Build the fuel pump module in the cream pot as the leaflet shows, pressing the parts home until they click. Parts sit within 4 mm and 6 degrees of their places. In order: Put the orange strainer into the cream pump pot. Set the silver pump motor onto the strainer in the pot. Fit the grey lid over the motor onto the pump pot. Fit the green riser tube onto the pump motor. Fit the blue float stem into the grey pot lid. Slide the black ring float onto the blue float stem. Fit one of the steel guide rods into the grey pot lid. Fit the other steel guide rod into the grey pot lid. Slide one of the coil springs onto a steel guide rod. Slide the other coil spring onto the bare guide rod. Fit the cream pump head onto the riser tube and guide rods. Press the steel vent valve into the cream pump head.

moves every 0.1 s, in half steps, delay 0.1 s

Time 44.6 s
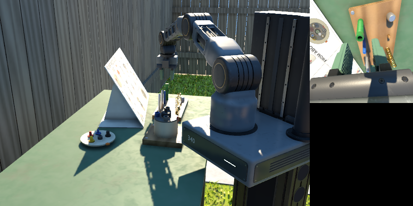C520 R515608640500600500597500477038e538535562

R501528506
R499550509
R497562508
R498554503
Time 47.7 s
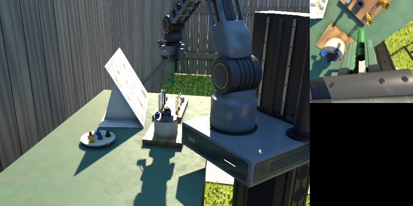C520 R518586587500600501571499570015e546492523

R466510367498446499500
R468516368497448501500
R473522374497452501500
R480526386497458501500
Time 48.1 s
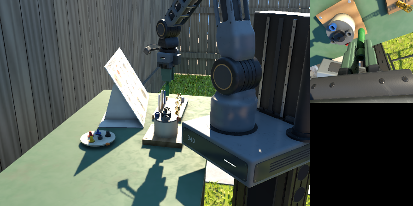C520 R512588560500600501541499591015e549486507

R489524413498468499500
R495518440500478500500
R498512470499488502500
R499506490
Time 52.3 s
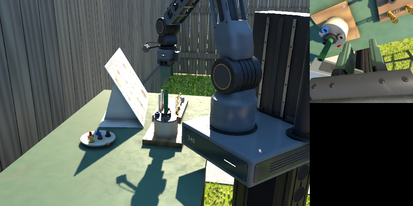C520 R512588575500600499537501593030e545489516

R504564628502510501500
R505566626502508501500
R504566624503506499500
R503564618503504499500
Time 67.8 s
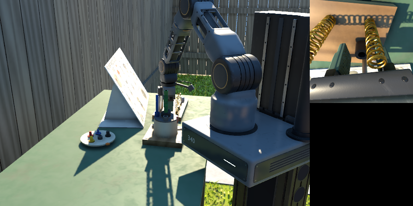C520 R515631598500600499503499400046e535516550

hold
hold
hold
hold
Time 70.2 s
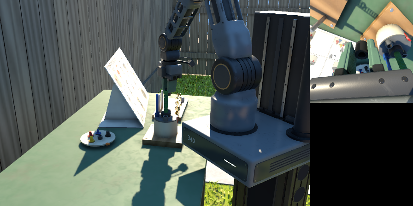C520 R514599570499600501561501421024e543491520

R497444482499416497500
R496452488498418499500
R494460491500418500500
R492468495500418500500
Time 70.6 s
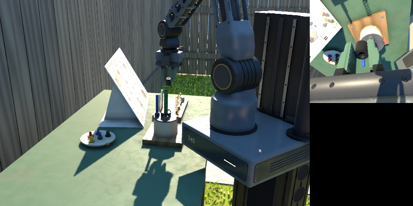C520 R513587566500600500595500468024e548487509

R492476495500418500500
R488486492500418500500
R486494489501416498500
R481504481501416498500
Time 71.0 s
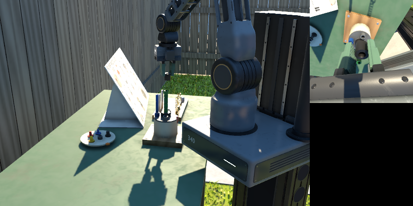C520 R511582564499600500596501527024e550486506

R478512472498418499500
R472526458500422500500
R468536449500430500500
R470536450500448500500
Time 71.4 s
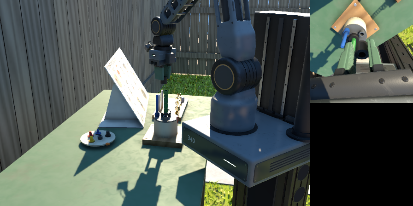C520 R506585557500600500566500575024e549486505

R478528460500466500500
R491518477500482500500
hold
hold
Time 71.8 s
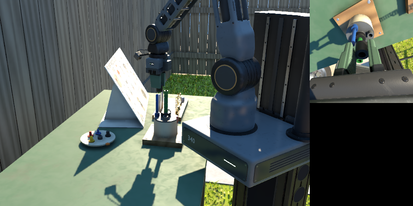C520 R502590550500600500548500588024e547486504

R499502502
R498502499
R491504485
R485506471
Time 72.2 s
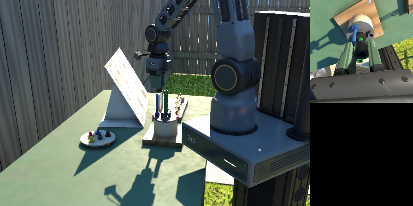C520 R502590550500600500548500588024e547486504

R486514474
R493518488
R498516499
hold
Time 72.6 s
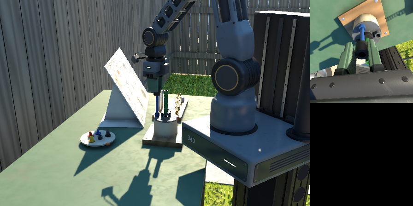C520 R500592546500600500548500588024e546486503

hold
hold
R500524500
R500548500
R499568502
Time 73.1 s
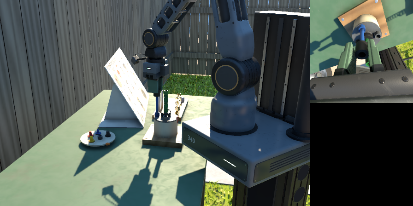C520 R500594546500600500548500588024e545486504

R499572502
R499560502
R499542502
R500522500
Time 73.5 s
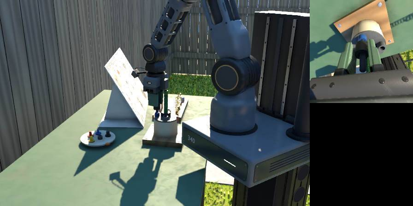C520 R500607546500600500548500588024e537490512

hold
hold
R502502501500500500510
hold
hold
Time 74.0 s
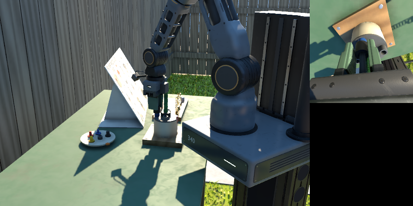C520 R500610546500600500548500588024e535491513

hold
R499500502
R500480500
R500458500
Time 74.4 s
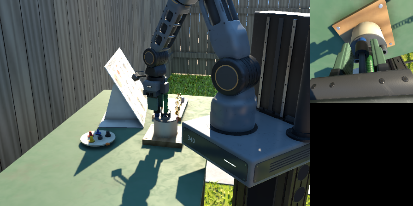C520 R500610546500600500548500588034e536491513

R500434500
R501424503
R500428514
R502444534
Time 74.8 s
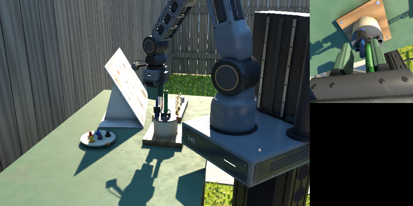C520 R500597546500600500548500588034e543487506

R505464567
R509482598
R514510616
R515536618
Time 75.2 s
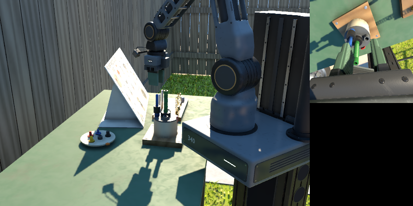C520 R501588558500600500548500588034e545487508

R517558615
R517568611
R515568602
R513560591
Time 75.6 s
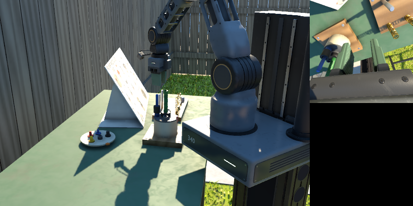C520 R504597582500600499548501588034e538495526

R510546570
R508532548
R504518524
hold
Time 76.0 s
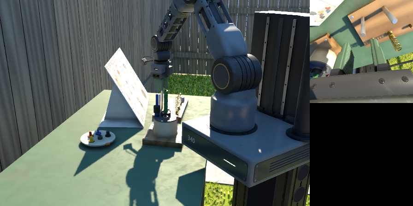C520 R507607597500600499548501588034e536504538

R499504502
hold
R497506501
R492526502
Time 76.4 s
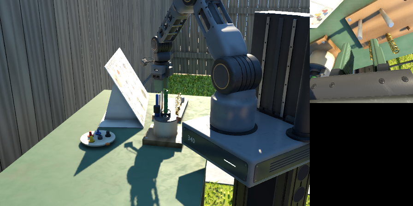C520 R507607598500600500548500588034e536504539

R488546504
R490558505
R496552502
R498532499
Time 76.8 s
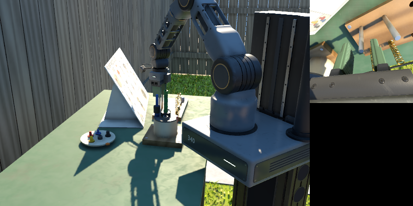C520 R505616598500600500548500588034e533509542

hold
hold
R502502501500500500466
hold
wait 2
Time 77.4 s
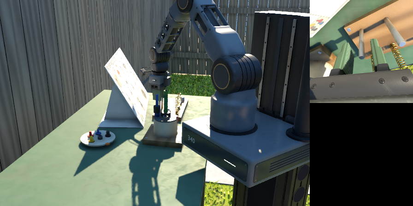C520 R505619598500600500548500588034e532510544

hold
hold
hold
hold
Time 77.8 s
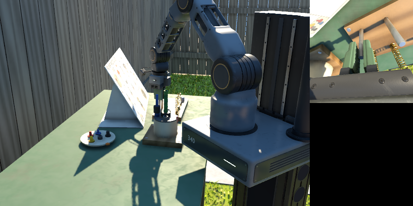C520 R505619598500600500548500588010e532510544

hold
hold
R500478500
R501452498
R508424488500496500500
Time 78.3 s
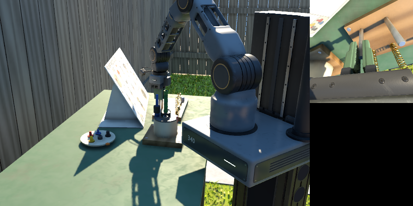C520 R505617598500600500548500588009e533510543

R517410473498492499500
R532406447498486499500
R542414420500482500500
R546430399500480500500
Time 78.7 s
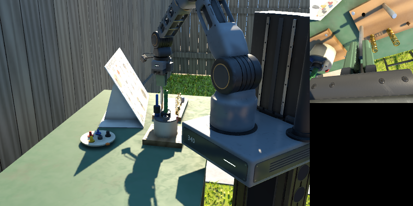C520 R508599592500600500543500590009e538499532

R541444386498482499500
R534460379498484499500
R527474372498486499500
R516488368498488499500
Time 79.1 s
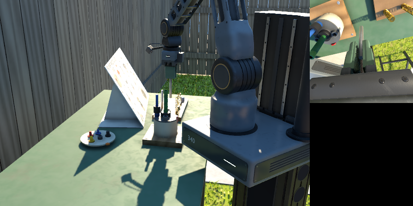C520 R516587570500600501532500595009e549487510

R501502368498490499500
R478516382497492501500
R459526400
R453530437497498501500
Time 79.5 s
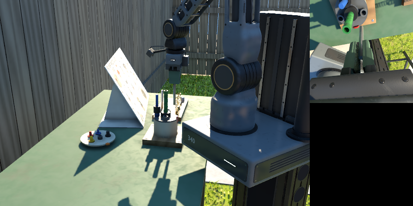C520 R517586544500600501524499597009e559484492

R458526466
R474516488
hold
hold
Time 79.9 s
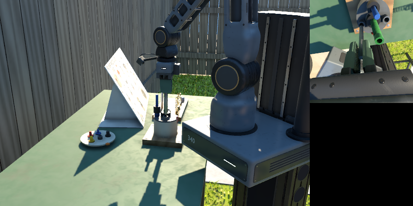C520 R509590534500600500523500597009e557484494

hold
R499504502
R502508501
R503512502
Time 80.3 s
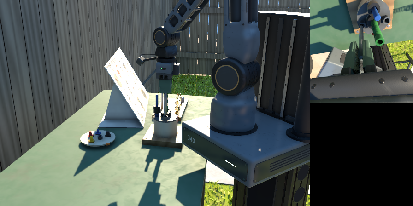C520 R509590535500600500524500597009e557484494

R503514502
R501514503
R499514502
R500514500
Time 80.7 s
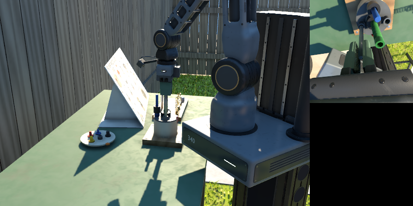C520 R509593535500600500524500597009e555484495

R500514500
R500514500
R499514502
R499514502
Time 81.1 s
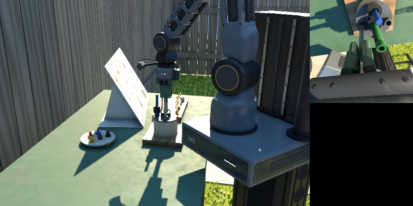C520 R509595535500600500523500597009e554484496

R500514500
R500516500
R500520500
R500524500
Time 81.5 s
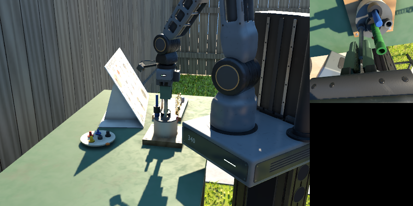C520 R509596535500600500523500597009e552484497

hold
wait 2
R502512501
R503504499498500499512
R501502498
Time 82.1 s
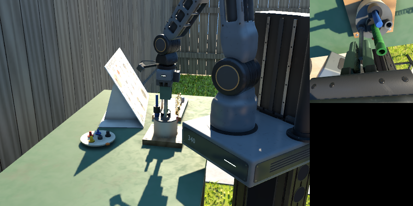C520 R509596535499600500523500597009e552485498

hold
hold
hold
R501502503
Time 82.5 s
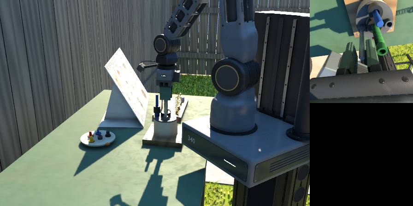C520 R509596534500600499523501597021e553485497

R501498503
R499480502
R499458502
R501446510
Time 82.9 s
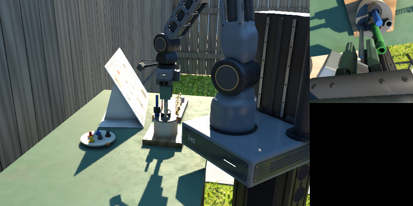C520 R509595535500600499523501597021e554484496

R502444527500500500511
R501452562
R501464595
R500488619501500498500
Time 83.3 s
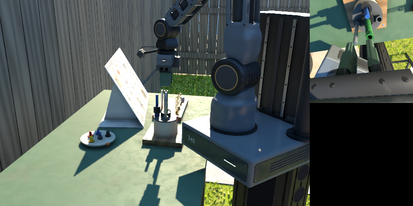C520 R509583540499600500523501597021e558484493

R499510628
R498532627
R499546625
R499558620
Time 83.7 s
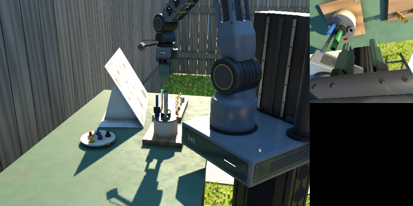C520 R509583565500600499523501597032e548486507

R499564618
R500568616
R501568614
R504564609
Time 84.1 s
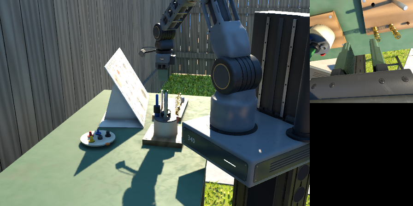C520 R509595589500600499523501597032e540496529

R506558599
R504544576
R501530550
R500516526
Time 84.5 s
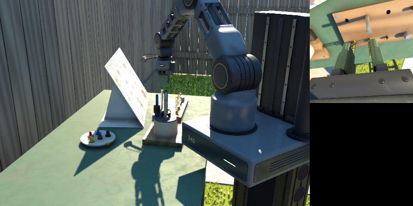C520 R510606609500600499523501597032e537509545

hold
hold
hold
hold
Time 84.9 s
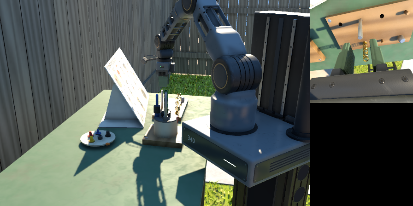C520 R510607613500600500523500597032e537512547

R492526502
R486550500
R488560500
R494552501
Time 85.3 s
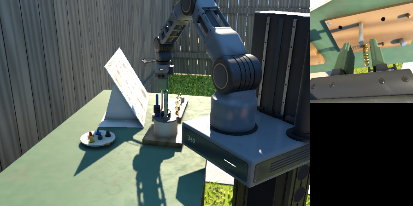C520 R509612613500600500523500597032e535514549

R500532500
R500514500
hold
R502502501500500500468
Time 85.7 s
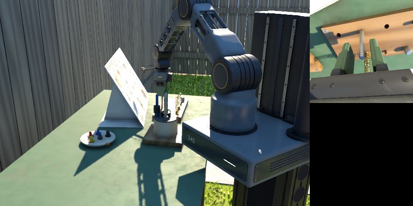C520 R508619613500600500523500597032e534518551

hold
hold
hold
hold
hold
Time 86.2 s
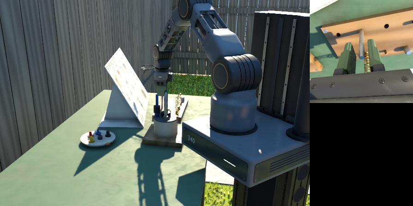C520 R508619613500600500523500597021e534518551

hold
hold
hold
hold
R500478500
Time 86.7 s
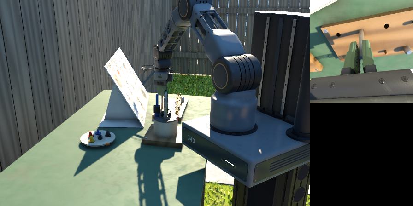C520 R508619613500600500523500597009e534518551

R499452497
R502432482
R503430462
R504432427
